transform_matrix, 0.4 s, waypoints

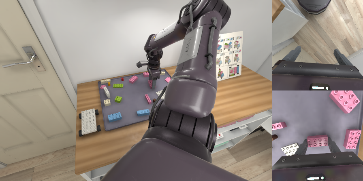R 284 -679 24, 0 0 -100, 61 -79 0, 62. L 504 89 140, 0 0 -100, 0 100 0, 110. Base. Head -63 43. Camera 92 -77 546, 33 -65 -69, -89 -45 0
right matrix: 0.789 0.614 -0.005 0.284 0.614 -0.789 -0.004 -0.679 -0.006 0.000 -1.000 0.024; gripper: 0.062
left matrix: -1.000 0.000 -0.002 0.504 0.000 1.000 0.002 0.089 0.002 0.002 -1.000 0.140; gripper: 0.110
base: 0.000 0.000 0.000
head: -1.098 0.752

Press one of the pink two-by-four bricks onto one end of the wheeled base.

right matrix: 0.819 0.573 -0.004 0.287 0.573 -0.819 0.000 -0.672 -0.003 -0.003 -1.000 0.035; gripper: 0.053
left matrix: -1.000 0.000 -0.001 0.504 0.000 1.000 0.001 0.089 0.001 0.001 -1.000 0.140
